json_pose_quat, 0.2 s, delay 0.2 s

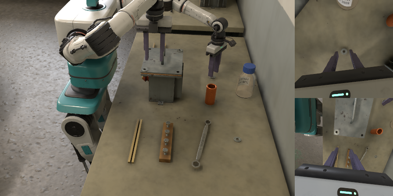R 350 -175 1174, 0 0 -100, 100 -2 0, 47. L 622 165 919, 0 0 -100, -52 -85 0, 47. Base. Camera 476 -1282 1784, -11 80 -59, 99 14 0
{"right": {"position": [0.350, -0.175, 1.174], "rotation": [0.000, -0.713, -0.702, -0.002], "gripper": 0.047}, "left": {"position": [0.622, 0.165, 0.919], "rotation": [0.001, 0.963, -0.270, 0.000], "gripper": 0.047}, "base": [0.000, 0.000, 0.000]}

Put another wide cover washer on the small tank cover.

{"left": {"position": [0.622, 0.164, 0.899], "rotation": [0.001, 0.963, -0.270, 0.001]}}
